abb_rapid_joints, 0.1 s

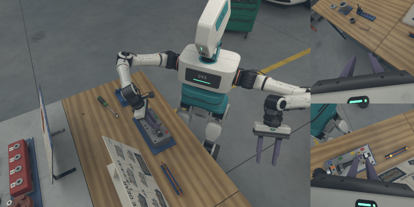R joints 114 40 -104 83 -50 87 -72, 478 -149 149, -15 37 -92, 92 39 0, 26. L joints 123 76 -98 118 -102 91 50, 485 399 192, 54 19 -82, 21 -97 -10, 50. Torso joints 314. Base. Camera 1046 186 1025, -59 -33 -73, -44 90 -5
T_ROB_R: MoveAbsJ [114.3,40.1,-103.9,82.7,-49.7,86.9,-71.8], vmax, fine, tool0;
T_ROB_R: g_MoveTo 26.3;
T_ROB_L: MoveAbsJ [123.2,75.6,-97.6,118.2,-101.9,90.9,50.1], vmax, fine, tool0;
T_ROB_L: g_MoveTo 49.9;
Set_torso [313.7];
Set_base [0.0,0.0,0.0];

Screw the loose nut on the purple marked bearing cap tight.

T_ROB_R: MoveAbsJ [114.0,34.6,-102.7,79.1,-53.5,93.2,-83.7], vmax, fine, tool0;
T_ROB_L: MoveAbsJ [123.2,75.7,-97.6,118.2,-101.8,90.9,50.0], vmax, fine, tool0;
